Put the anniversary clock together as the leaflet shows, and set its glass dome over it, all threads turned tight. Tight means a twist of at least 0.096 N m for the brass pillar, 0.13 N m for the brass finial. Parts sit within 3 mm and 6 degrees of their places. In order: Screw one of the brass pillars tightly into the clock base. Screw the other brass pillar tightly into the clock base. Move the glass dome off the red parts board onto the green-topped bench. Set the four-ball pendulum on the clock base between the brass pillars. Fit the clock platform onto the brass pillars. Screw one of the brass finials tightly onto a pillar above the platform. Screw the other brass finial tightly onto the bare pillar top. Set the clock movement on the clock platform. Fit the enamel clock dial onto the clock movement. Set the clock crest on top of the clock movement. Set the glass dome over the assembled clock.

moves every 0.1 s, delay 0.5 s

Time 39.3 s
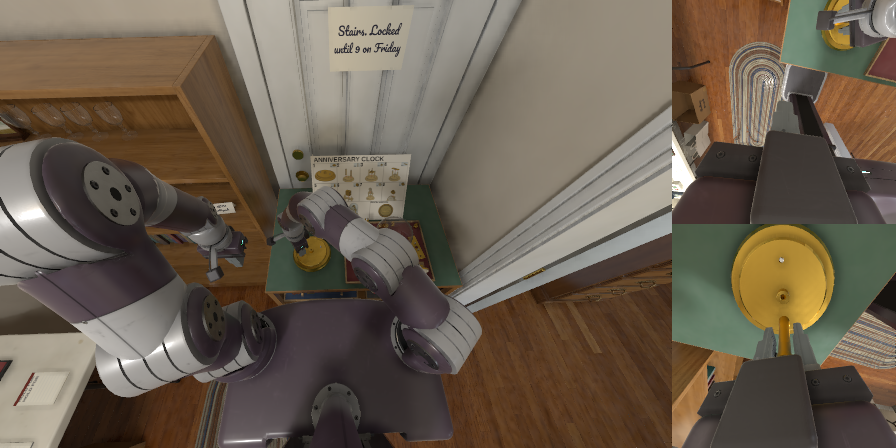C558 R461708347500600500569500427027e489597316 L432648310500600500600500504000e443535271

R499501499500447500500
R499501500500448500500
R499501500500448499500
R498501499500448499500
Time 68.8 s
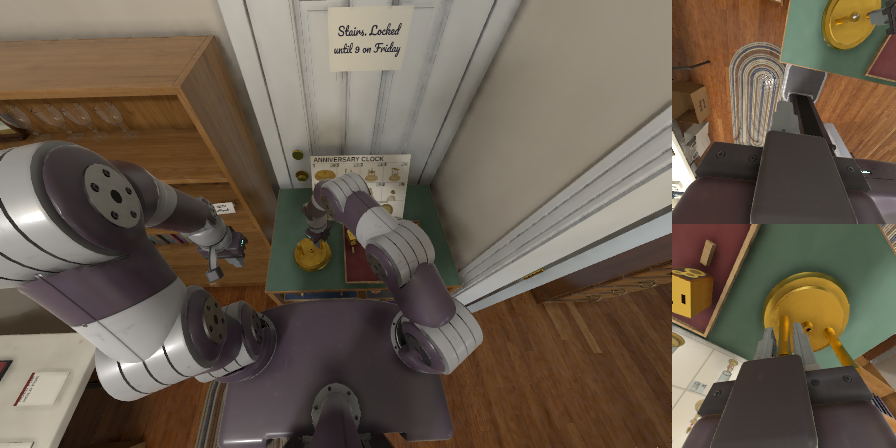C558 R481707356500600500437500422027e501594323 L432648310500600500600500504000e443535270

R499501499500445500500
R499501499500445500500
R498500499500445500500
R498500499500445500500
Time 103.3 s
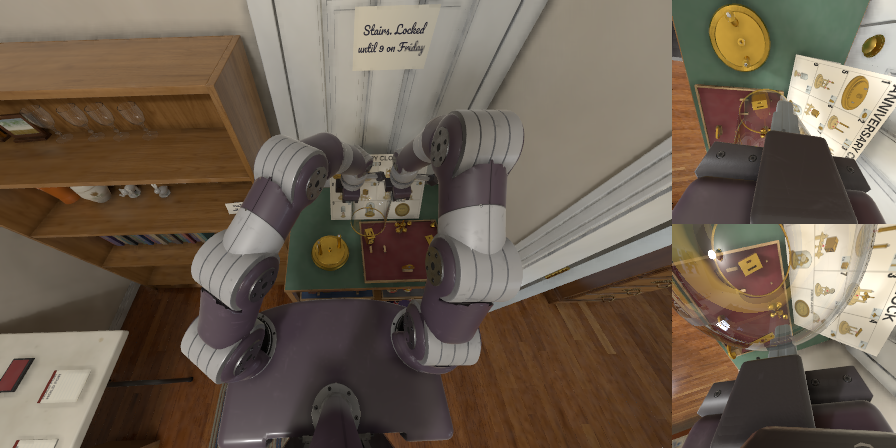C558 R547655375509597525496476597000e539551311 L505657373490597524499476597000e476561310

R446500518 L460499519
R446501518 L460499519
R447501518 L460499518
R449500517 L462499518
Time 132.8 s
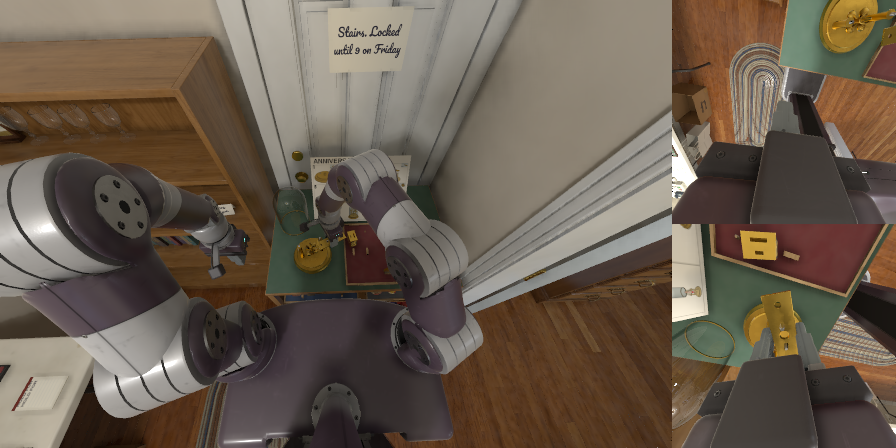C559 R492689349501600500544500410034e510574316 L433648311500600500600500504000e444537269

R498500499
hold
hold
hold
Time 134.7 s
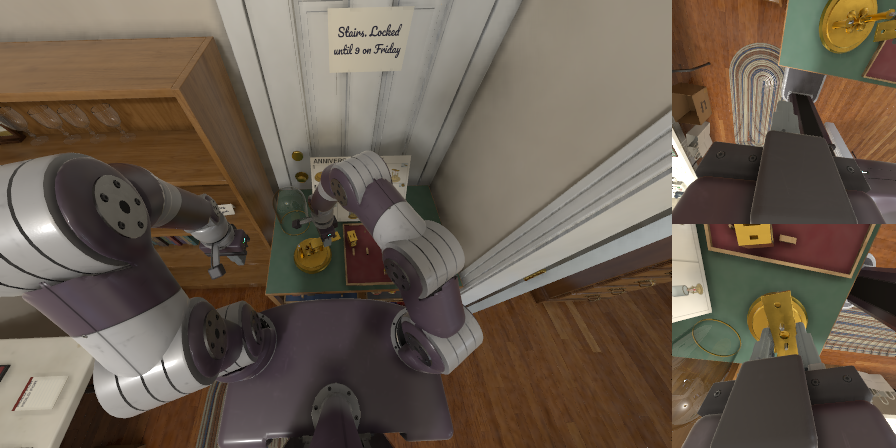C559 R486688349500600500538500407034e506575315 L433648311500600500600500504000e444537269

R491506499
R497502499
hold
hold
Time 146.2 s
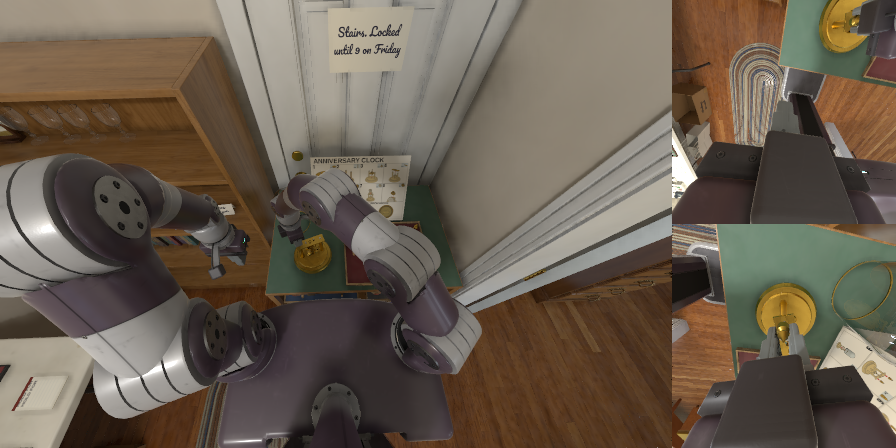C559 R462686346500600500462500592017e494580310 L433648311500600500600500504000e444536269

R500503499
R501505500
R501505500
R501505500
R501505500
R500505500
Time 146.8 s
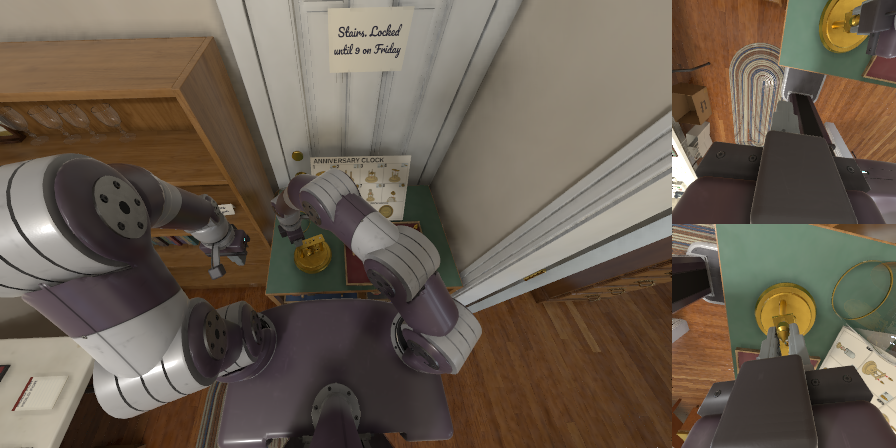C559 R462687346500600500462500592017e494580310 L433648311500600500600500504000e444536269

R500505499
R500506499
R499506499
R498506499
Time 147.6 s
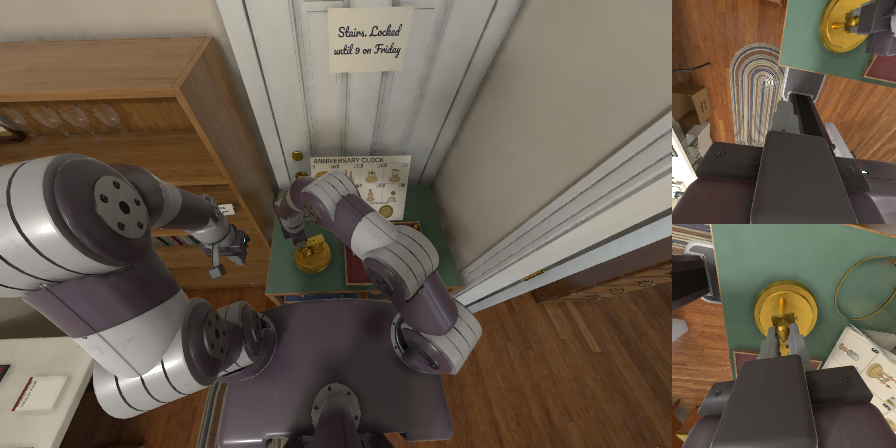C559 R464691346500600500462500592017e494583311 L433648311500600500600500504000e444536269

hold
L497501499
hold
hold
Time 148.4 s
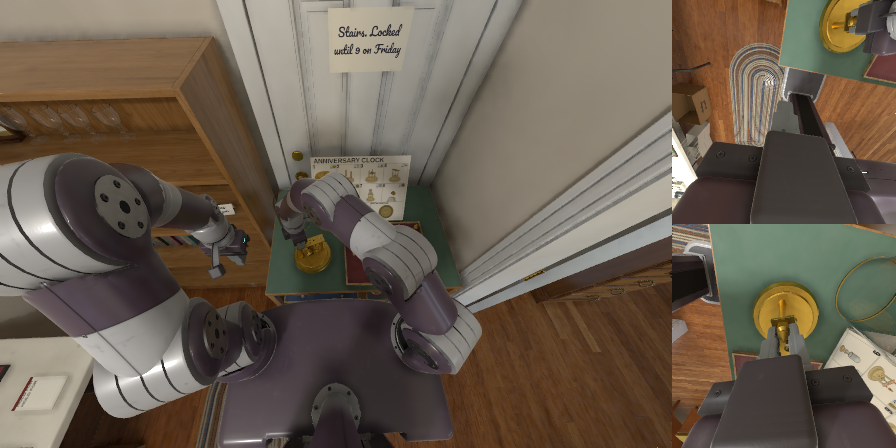C559 R464692346500600500462500592017e494584312 L433648311500600500600500504000e444536269

hold
R498499499
R495496498
R492493497499500500500
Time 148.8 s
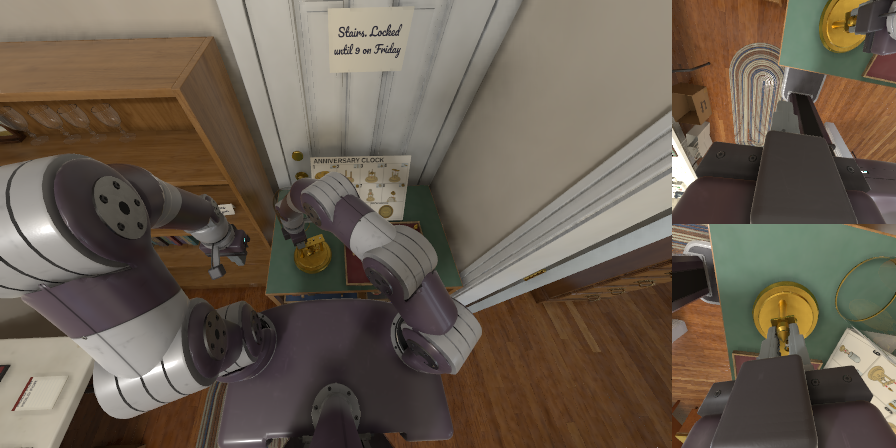C559 R464692346500600500462500592027e494584312 L434648311500600500600500504000e444536269

R494495497
hold
hold
hold
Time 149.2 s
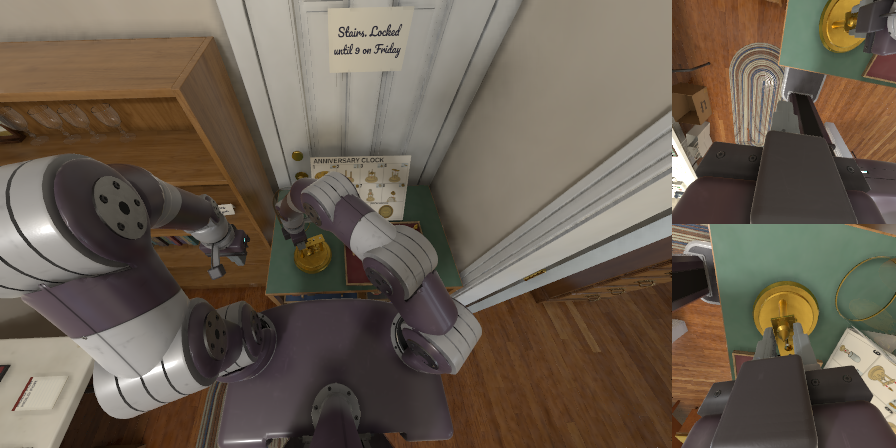C559 R464691346500600500462500592027e494583311 L433648310500600500600500504000e444536268

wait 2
R498501499500499500500
R498502499500492500500
R498503499500483500500
R499502499500472500500
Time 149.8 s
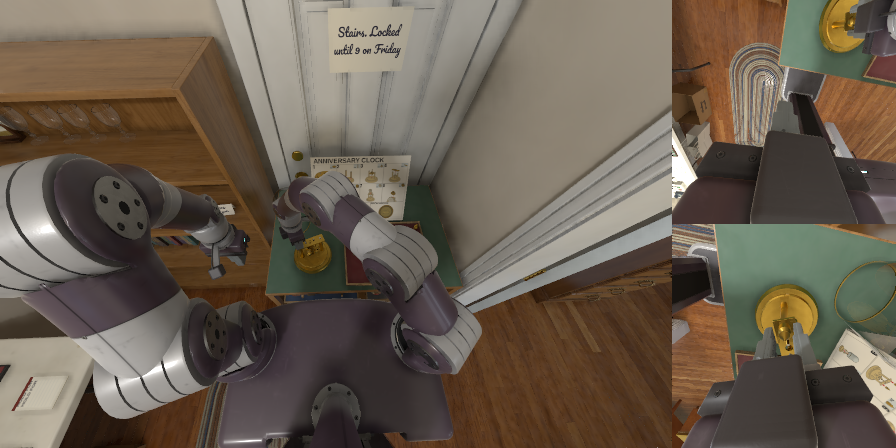C559 R462690345500600499462500592027e493582311 L433648310500600500600500504000e444536269

R499501499501464500500
R499501499501461500500
R498501499500460499500
R498501500500460499500
R498501500500462500500
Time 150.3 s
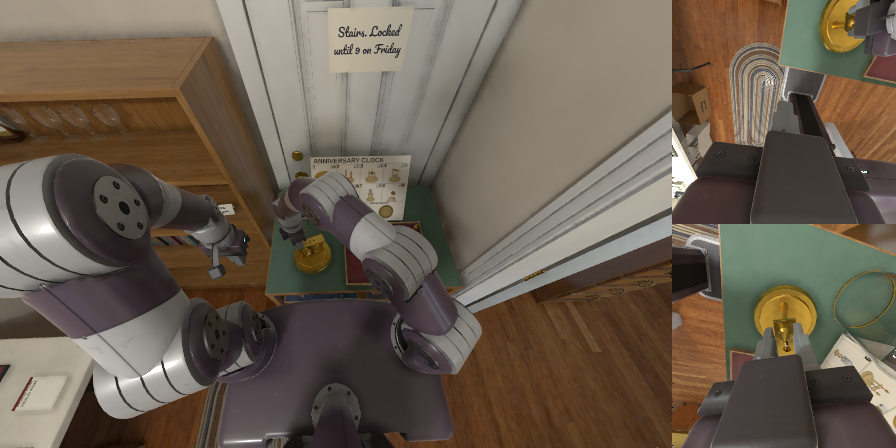C559 R462690345500600499451500587027e493583311 L433648310500600500600500504000e444536269

R499501499500476500500
hold
hold
R498500499500500500481
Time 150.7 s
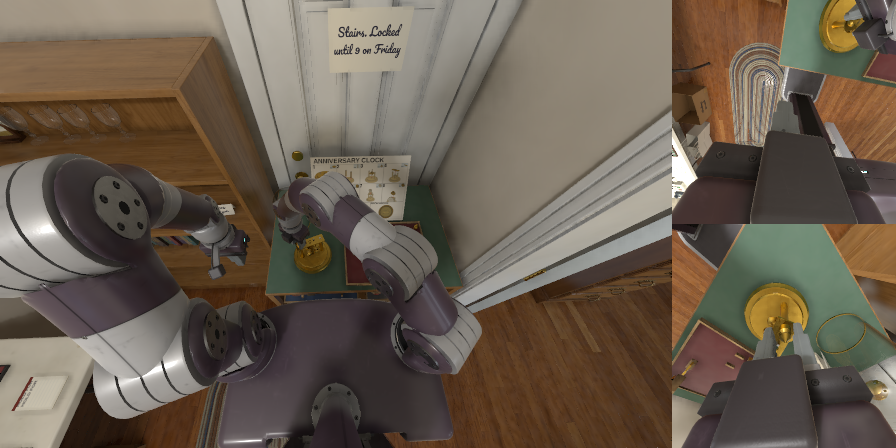C559 R462690345500600500412500547027e493583311 L433648310500600500600500504000e444536269

hold
hold
hold
R499502499500504500500
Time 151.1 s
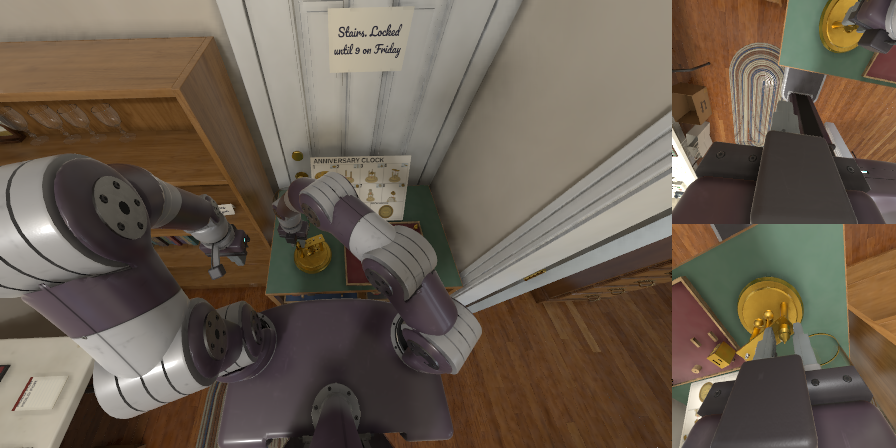C559 R462690345500600500401500513027e493583311 L433648310500600500600500504000e444536268

R499502499500522500500
R499502499500542500500
R499502499500551500500
R499502499500553500500
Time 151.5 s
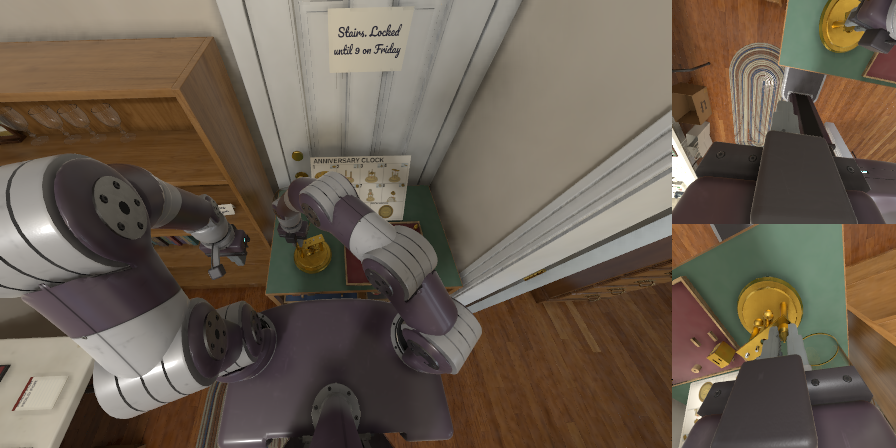C559 R462690346500600500401500513014e493583311 L433648311500600500600500504000e444536269

R499502499500554500500
R499502499500554500500
R499502499500553500500
R499502499500553500500
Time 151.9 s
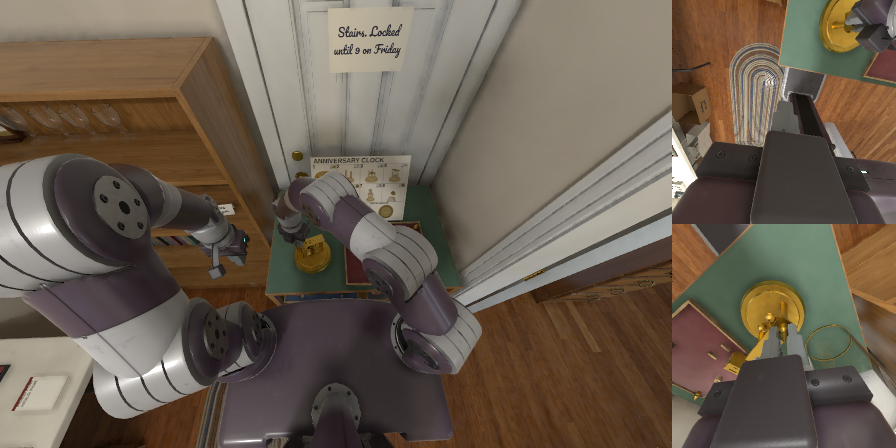C559 R462690346500600500409500542014e493583311 L433648311500600500600500504000e444536269

R499502499500553500500
R499502499500553500500
R499502499500553500500
R499502499500553500500
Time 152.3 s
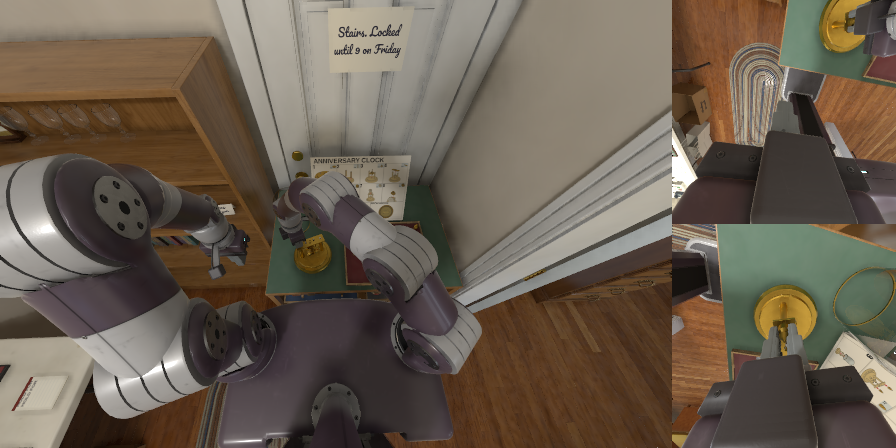C559 R462690346500600500476500597014e494583311 L434648311500600500600500504000e444536269

R499502499500553500500
R499502499500553501500
R499502499500553501500
R499502499500553500500
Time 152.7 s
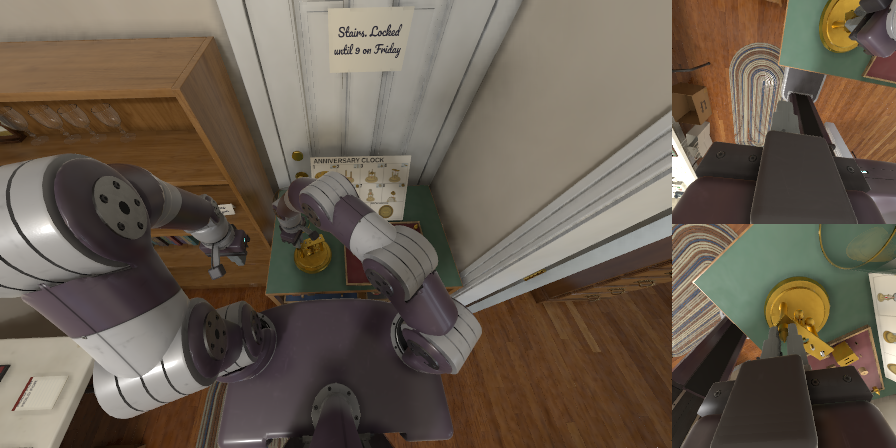C559 R462690346500600500543500590014e494583311 L434648311500600500600500504000e444536269

R499502499500553500500
R499502499500553500500
R499502499500552500500
R499502499500553500500
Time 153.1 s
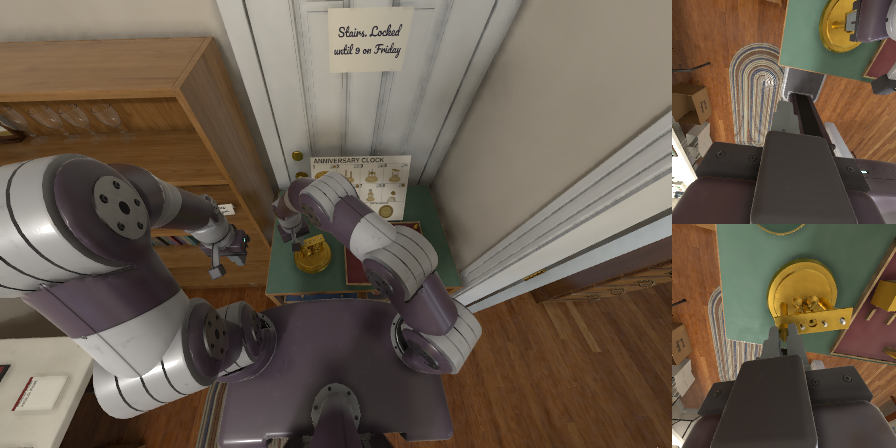C559 R462690346499600500597500523014e494583311 L434648311500600500600500504000e444536269

R499502499500553500500
R499502499500553500500
R499502499500553500500
R499502499501553500500
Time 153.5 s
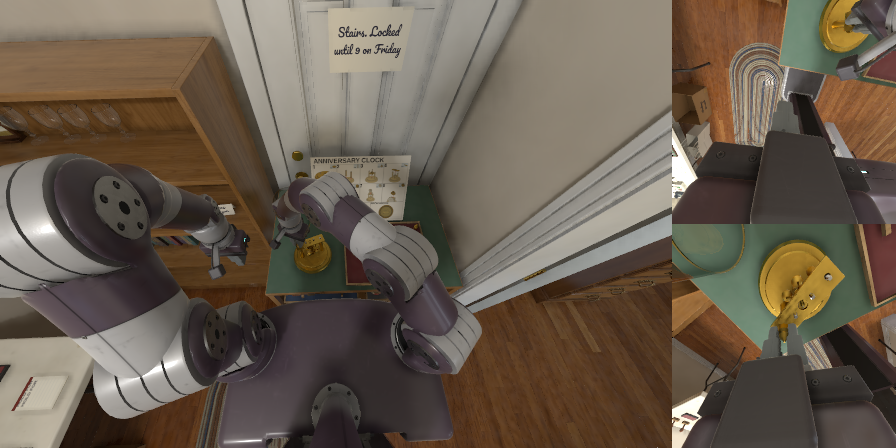C559 R462690346500600500590500456014e493583311 L434648311500600500600500504000e444536269

R499502499501553500500
R499502499500549500500
R499502499500531500500
hold
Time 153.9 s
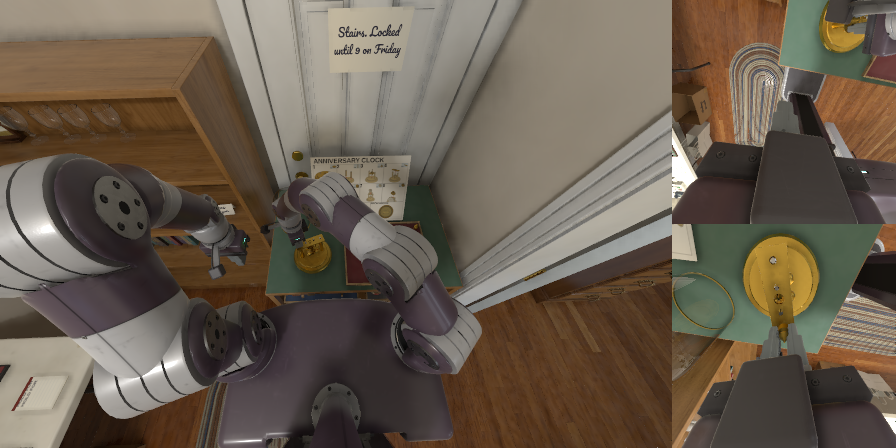C559 R462690346500600500533500405014e493583311 L434648311500600500600500504000e444536269

hold
R499502499500500500500
R499502499500500500513
hold
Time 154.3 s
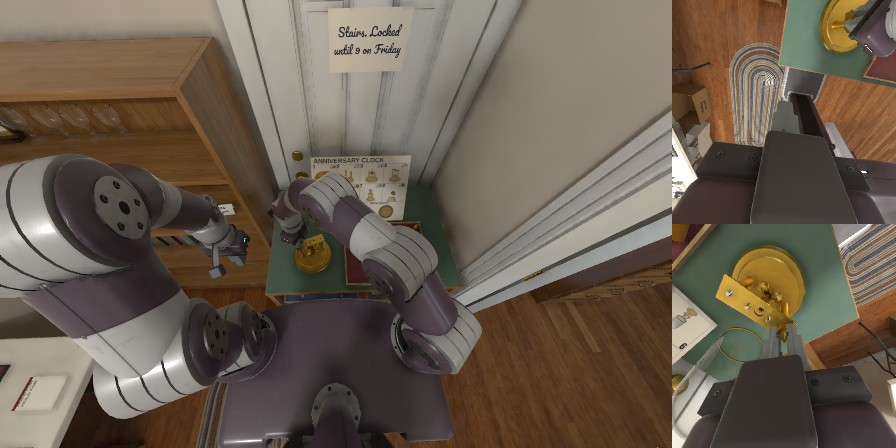C559 R462690346500600500458500409014e493583311 L434648311500600500600500504000e444536269

hold
hold
R498501499500496500500
R498501499500478500500
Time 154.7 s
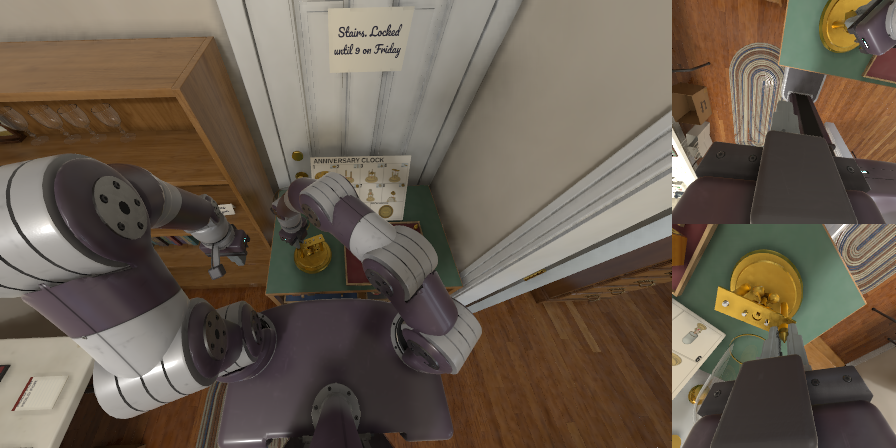C559 R462690346500600500449500414014e493583311 L434648311500600500600500504000e444536269

R498501499500458500500
R498501500500449500500
R499501500500447500500
R499500499500447500500
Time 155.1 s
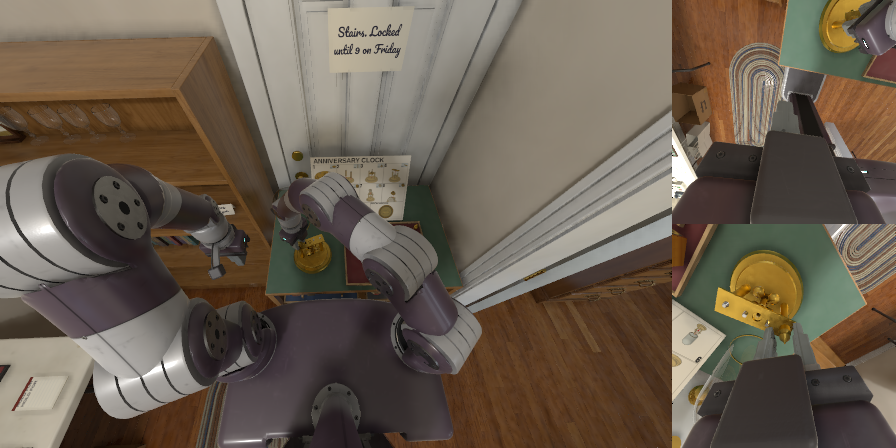C559 R462690345500600500450500413027e493583311 L433648310500600500600500504000e444536268

R499500499501447500500
R498501499500447500500
R498501499500447499500
R499501499500447499500
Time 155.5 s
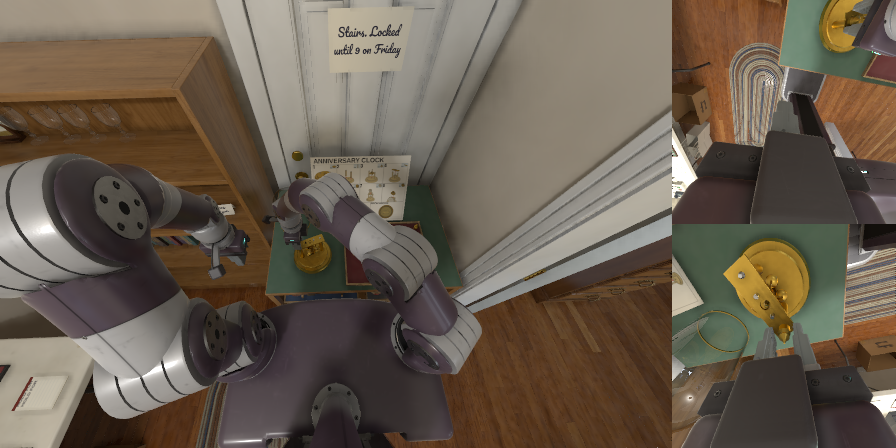C559 R462690346500600500517500402027e493583311 L433648310500600500600500504000e444536269

R499501499500447500500
R499501499500447500500
R499501499500447499500
R498501499500447499500
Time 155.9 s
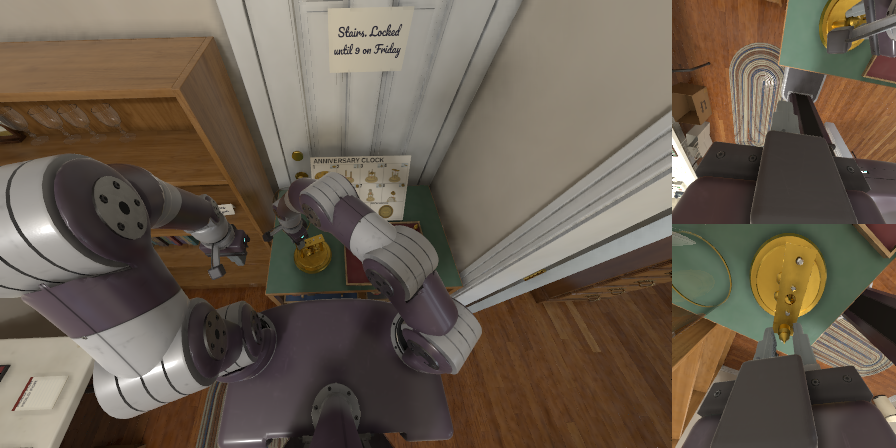C559 R462690346500600500576500435027e493583311 L433648310500600500600500504000e444536269

R498501499500447500500
R498501499500447500500
R499501499500447499500
R499501499500447499500
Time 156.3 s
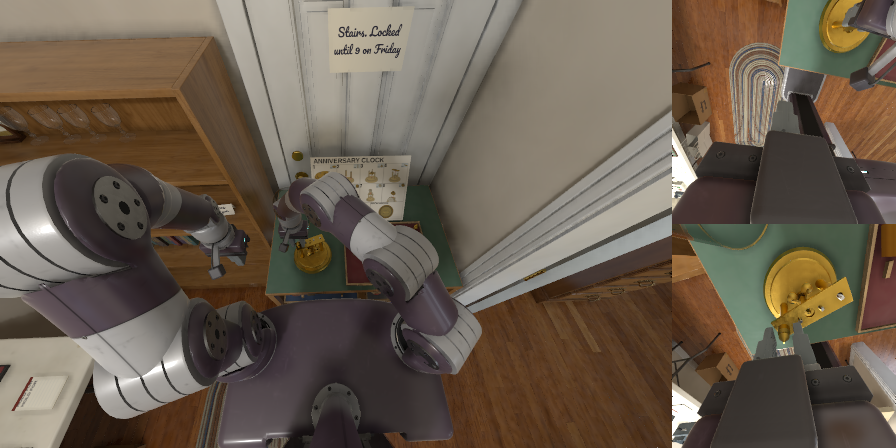C559 R462690346499600500600501508027e494583311 L433648310500600500600500504000e444536269

R499501499500448500500
R498501499500448500500
R498501499501447500500
R499501499501446500500
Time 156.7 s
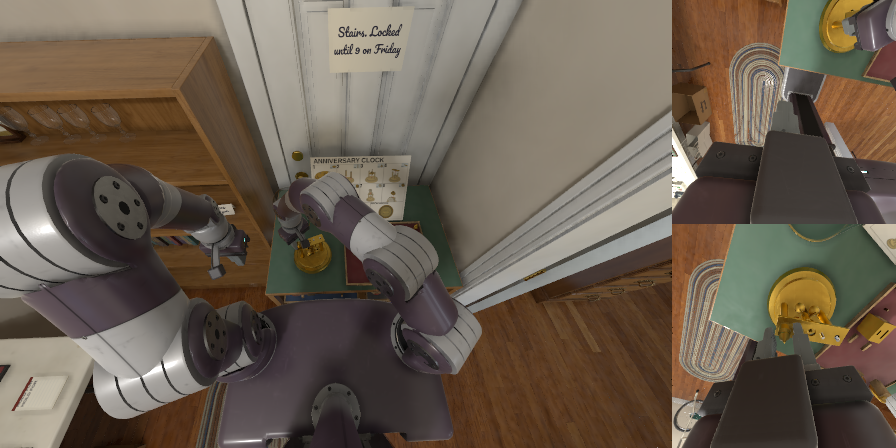C559 R462690345500600500556500583027e493583311 L433648310500600500600500504000e444536269

R499501499500447499500
R499501499500447499500
R498501500500447500500
R498500500500448500500
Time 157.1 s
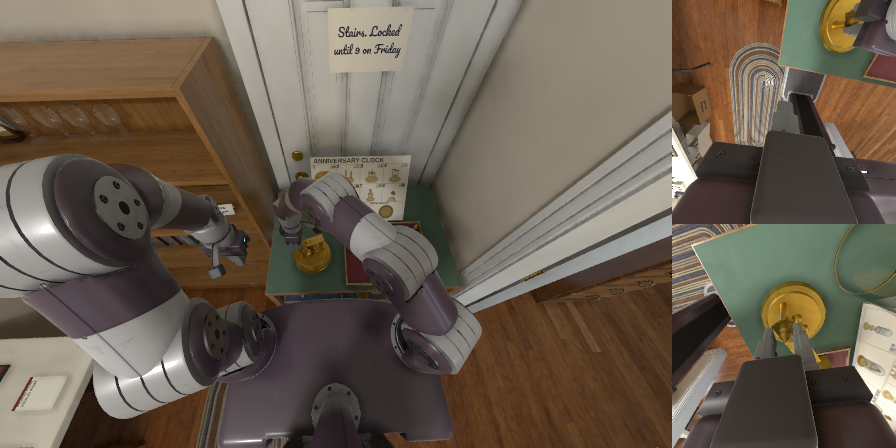C559 R462690345500600499491501600027e494583311 L433648310500600500600500504000e444536269

R499500499500451500500
R499501499500469500500
hold
R498501499501498500500
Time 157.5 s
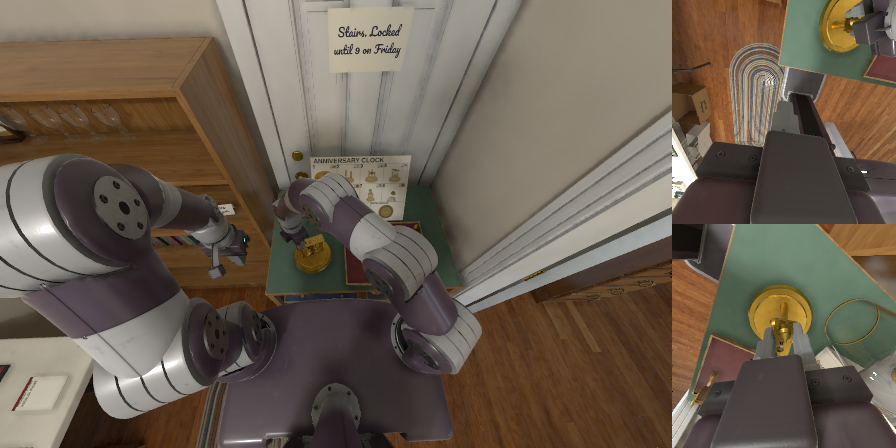C559 R462690345500600499417500555027e493583311 L433648310500600500600500504000e444536269

R498500499501500500481
hold
hold
hold
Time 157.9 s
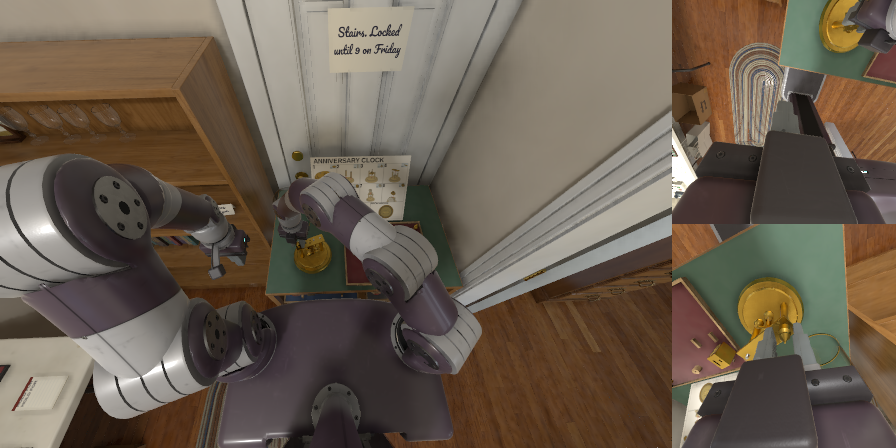C559 R462690346500600499401500512027e493583311 L433648310500600500600500504000e444536269

R499502499499504500500
R499502499499522500500
R499502499500541500500
R499502499500551499500
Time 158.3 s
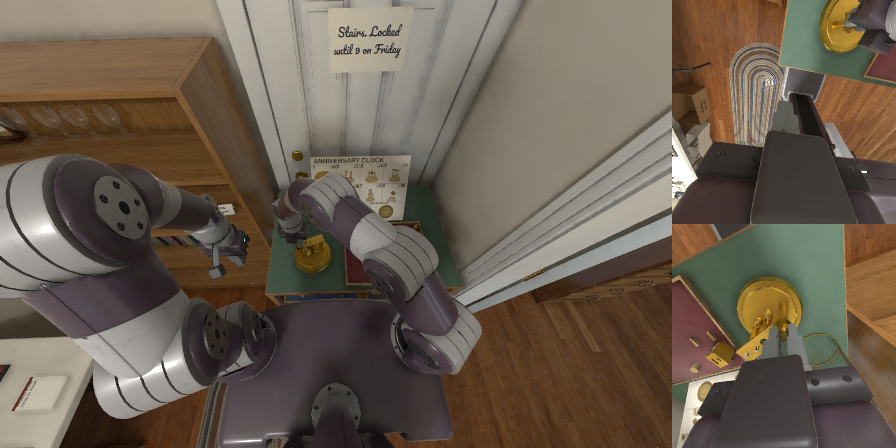C559 R462690346500600500401500512014e493583311 L433648311500600500600500504000e444536269

R499502499500553500500
R499502499500553500500 L498501499
R499502499500554500500
R499502499500553500500
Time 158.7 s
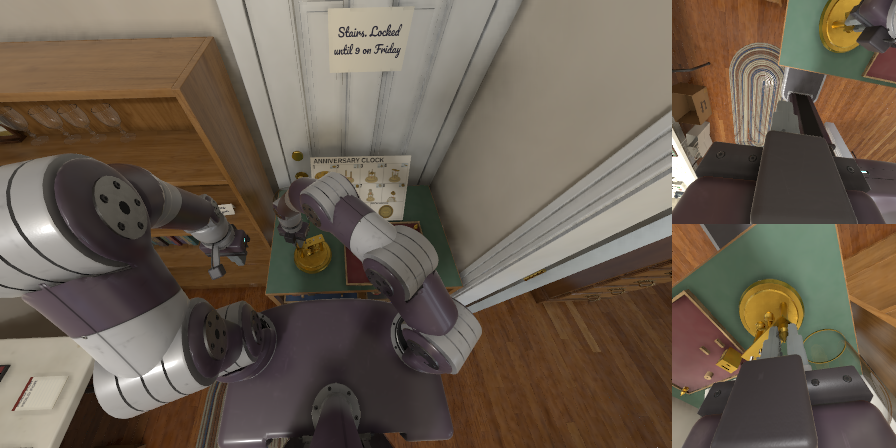C559 R462690346499600499406500533013e494583311 L433648311500600500600500504000e444536269

R499502499500553500500
R499502499500553500500
R499502499500553500500
R499502499500553500500
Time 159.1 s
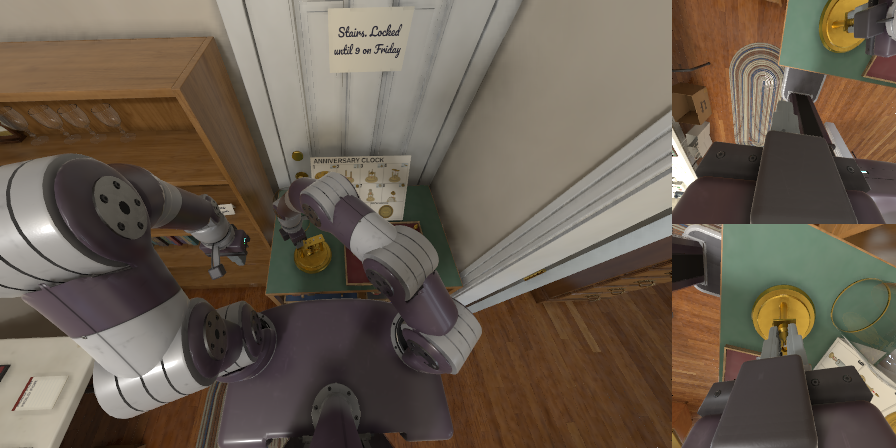C559 R462690346500600500456500590013e494583311 L434648311500600500600500504000e444536269

R499502499500553500500
R499502499500553500500
R499502499500553500500
R499502499500553501500
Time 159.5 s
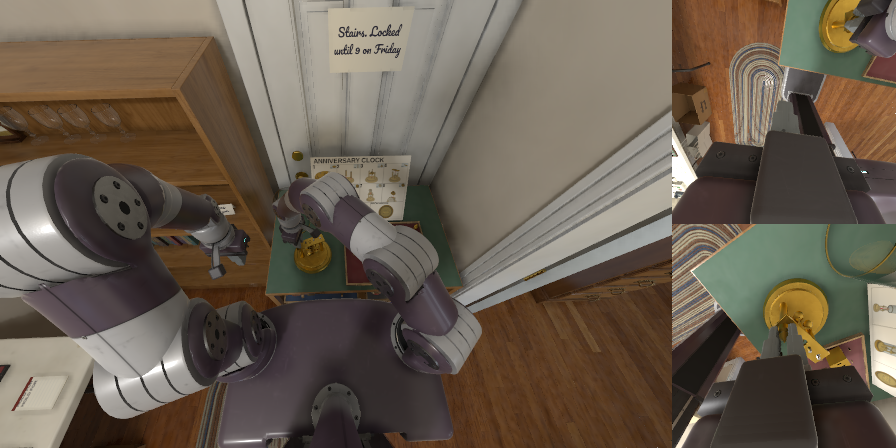C559 R462690346500600500542500591013e494583311 L434648311500600500600500504000e444536269

R499502499500552501500
R499502499500553500500
R499502499500553500500
R499502499500553500500
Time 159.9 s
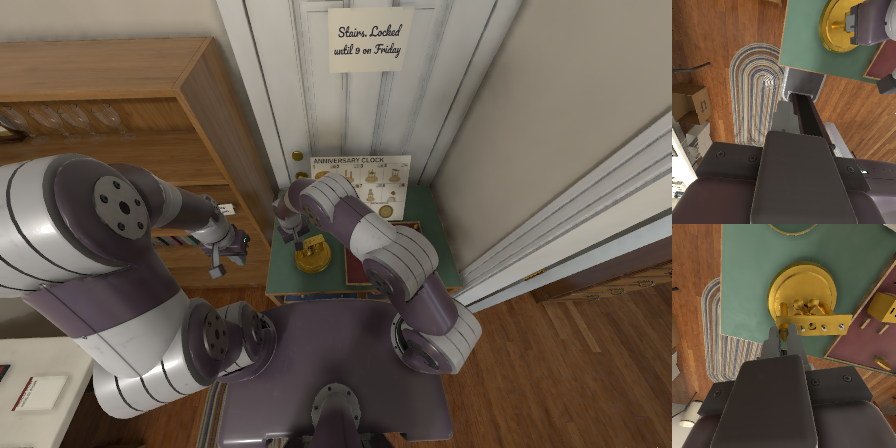C559 R462690346500600500594500534013e494583311 L434648311500600500600500504000e444536269

R499502499500553500500
R499502499500553500500
R499502499500553500500
R499502499500553500500
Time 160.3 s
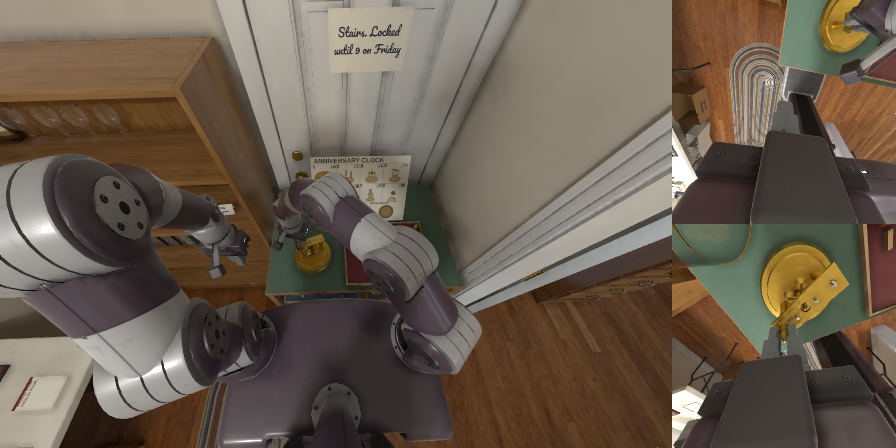C559 R462690346500600500591500458013e494583311 L434648311500600500600500504000e444536269

R499502499500552500500
R499502499500552500500
R499502499501549500500
R499502499501531500500
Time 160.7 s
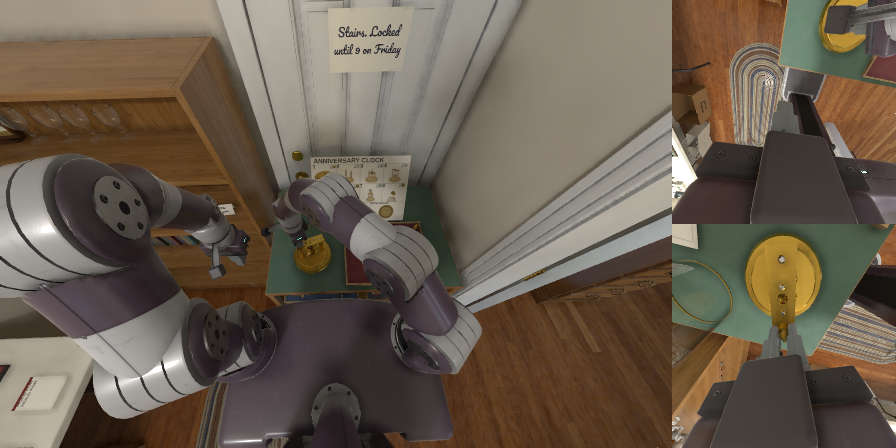C559 R462690346500600500543500410013e494583311 L434648311500600500600500504000e444536269

R499502499500512500500
hold
hold
R499502499500499499513
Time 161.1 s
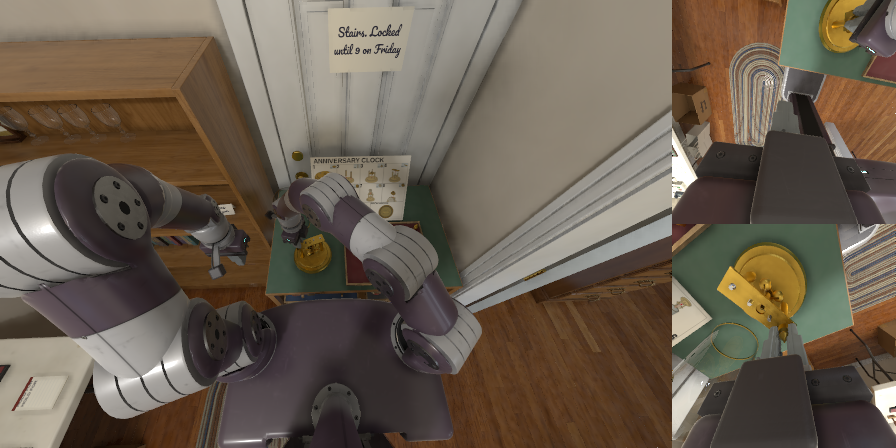C559 R462690346500600500467500406013e494583311 L434648311500600500600500504000e444536269

hold
hold
hold
R498501499500496500500
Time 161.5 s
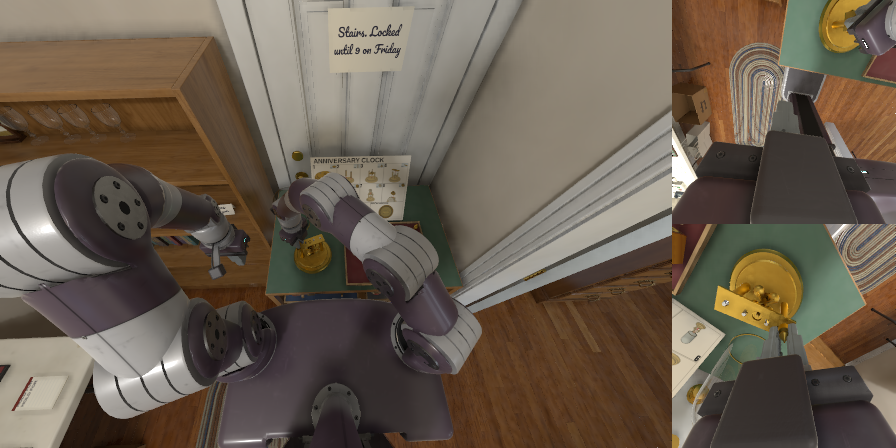C559 R462690346500600500450500414013e494583311 L434648311500600500600500504000e444536269

R498501499500478500500
R498501499500459500500
R499501499500449500500
R499501499500447500500
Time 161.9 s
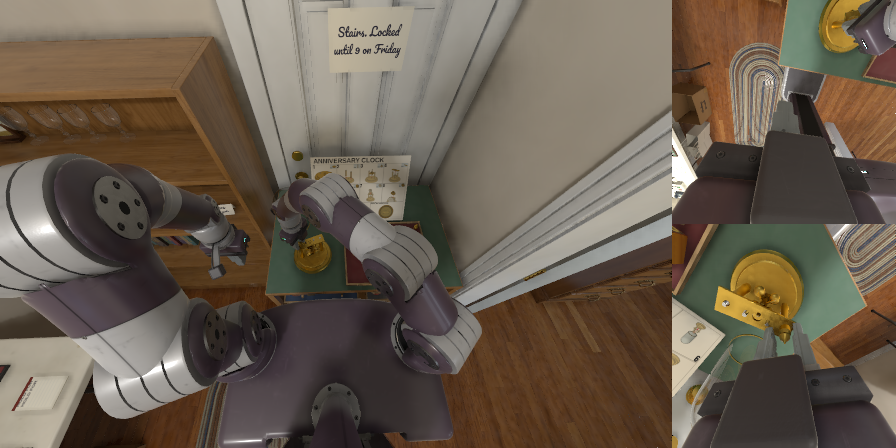C559 R462690346501600500450500413026e493584311 L434648311500600500600500504000e444536268

R499500499500447500500
R498500499500447500500
R498501500500447500500
R498501500500447499500
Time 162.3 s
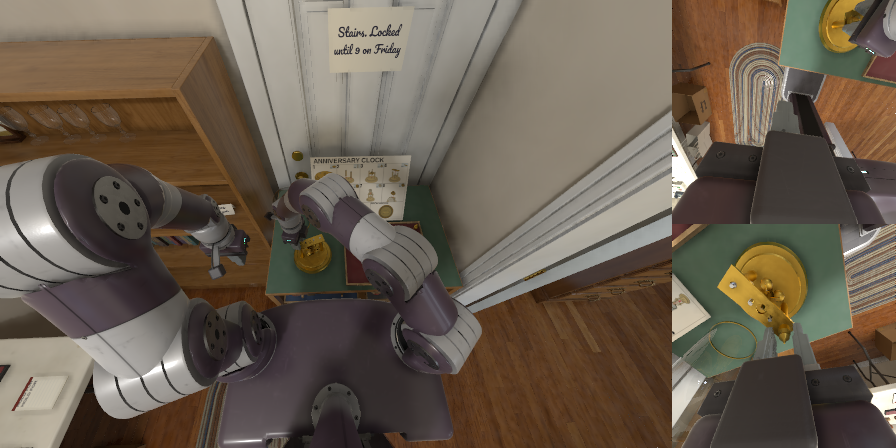C559 R462691345500600500499500400026e493584311 L434648311500600500600500504000e444536269

R499501499500447499500
R499501499500448500500
R498501499500448500500
R498501499500447499500
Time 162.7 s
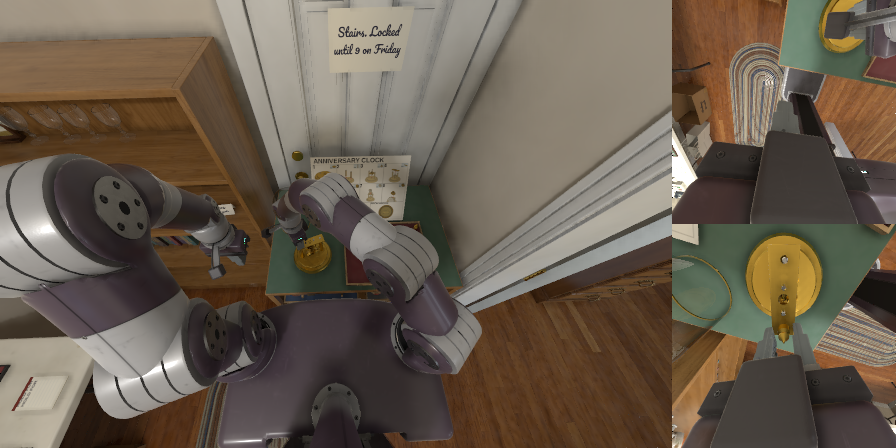C559 R462690346500600500570500429026e493583311 L434648311500600500600500504000e444536269

R499501499500447499500
R499501499500447500500
R498501499500448500500
R498501499500448499500
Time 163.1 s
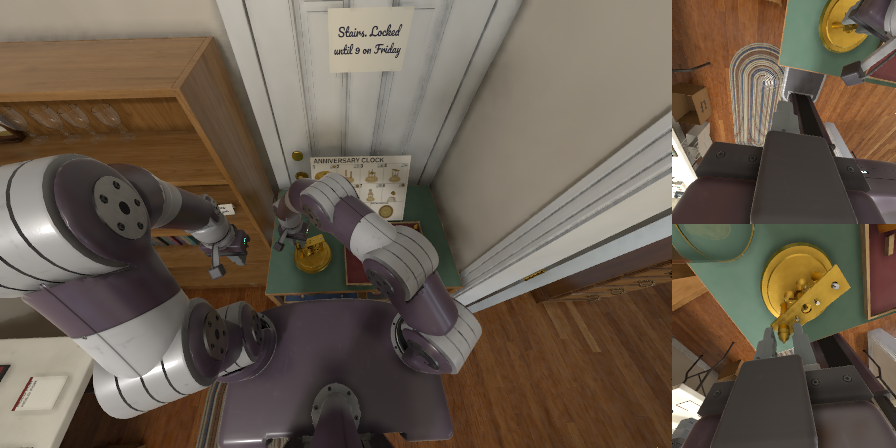C559 R462690346499600500599501489026e494583311 L434648311500600500600500504000e444536269

R499501499500447499500
R499501499500447500500
R499501499500447500500
R499500499500447499500
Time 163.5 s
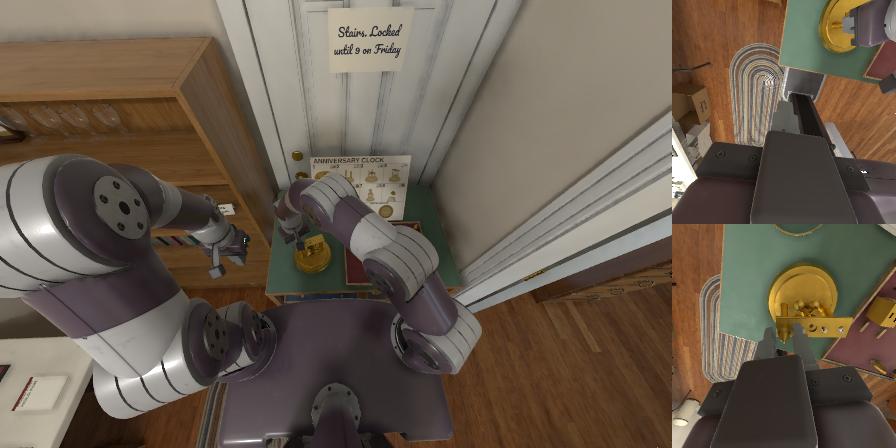C559 R462691346499600500571501570026e494583311 L434648311500600500600500504000e444536269

R498500499500447499500
R498501499500448500500
R499501499500448500500
R499501499500447500500
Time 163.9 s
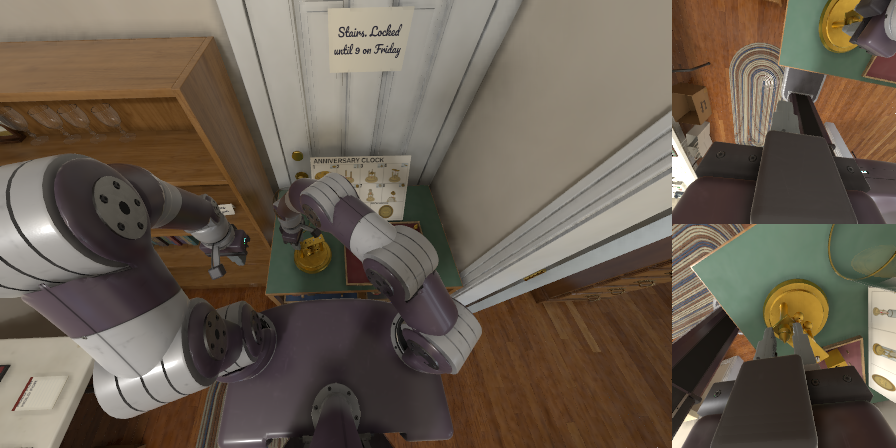C559 R462691345499600500510501599026e494583311 L434648311500600500600500504000e444536269

R499501499500447500500
R499501500501451500500
R498501500501469500500
R498501499500489500500
